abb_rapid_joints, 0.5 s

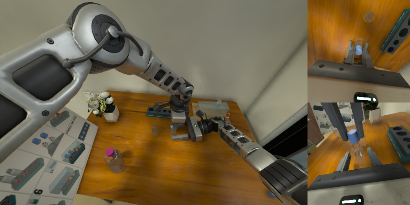R joints 33 21 -41 47 -63 79 -110, 452 -73 39, -11 96 -26, 99 11 0, 51. L joints 104 -20 -147 65 -40 47 149, 452 -68 101, 0 0 -100, 100 2 0, 22. Torso joints 442. Base. Camera 121 5 568, 71 4 -70, 6 -100 0
T_ROB_R: MoveAbsJ [33.1,20.9,-40.8,46.7,-62.9,78.9,-110.5], vmax, fine, tool0;
T_ROB_R: g_MoveTo 51.0;
T_ROB_L: MoveAbsJ [104.0,-20.2,-146.8,65.4,-39.5,46.7,148.5], vmax, fine, tool0;
T_ROB_L: g_MoveTo 21.6;
Set_torso [442.2];
Set_base [0.0,0.0,0.0];

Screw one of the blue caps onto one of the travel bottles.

T_ROB_R: MoveAbsJ [32.9,20.6,-40.9,46.9,-63.1,78.4,-110.4], vmax, fine, tool0;
T_ROB_R: g_MoveTo 11.0;
T_ROB_L: g_MoveTo 0.0;
Set_base [0.2,0.0,0.0];
